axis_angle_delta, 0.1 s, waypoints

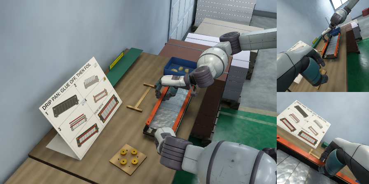R 732 128 90, 37 0 -93, 93 0 37, 12, tips 21 37 153, 30 69 155, 6 70 155. L 583 517 164, 10 -14 -98, -57 81 -17, 34, tips 21 -31 153, 30 -85 155, 6 -85 154. Base. Camera 425 1113 962, 31 -71 -64, -92 -40 0

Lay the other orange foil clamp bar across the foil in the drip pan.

right position: -1.9 0.6 -0.9; rotation: -0.74 -0.41 0.53 0.3; gripper: 0.0; thumb: 0.2 2.2 -0.6; index: -0.1 -1.4 -0.5; middle: 0.0 -0.8 -0.3
left position: 0.0 0.0 0.0; gripper: 3.4; thumb: 0.0 0.0 0.0; index: 0.0 0.0 0.0; middle: 0.0 0.0 0.0
base: 0.0 0.0 0.0
